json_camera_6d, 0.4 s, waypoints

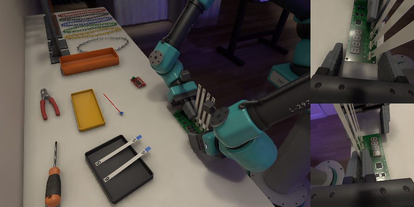R 125 33 692, 39 86 -34, -90 28 -33, 6. L 146 96 641, -34 0 94, 91 -27 33, 69. Camera 517, 1 -75 -66
{"right": {"position": [0.125, 0.033, 0.692], "rotation": [0.191, -0.438, -0.879, -0.900, 0.278, -0.334], "gripper": 0.006}, "left": {"position": [0.146, 0.096, 0.641], "rotation": [-0.252, -0.963, -0.096, 0.905, -0.269, 0.328], "gripper": 0.069}}

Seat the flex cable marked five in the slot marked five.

{"right": {"position": [0.113, 0.012, 0.704], "rotation": [0.191, -0.438, -0.879, -0.901, 0.278, -0.334], "gripper": 0.008}, "left": {"position": [0.156, 0.102, 0.617], "rotation": [-0.252, -0.963, -0.096, 0.905, -0.270, 0.328], "gripper": 0.069}}
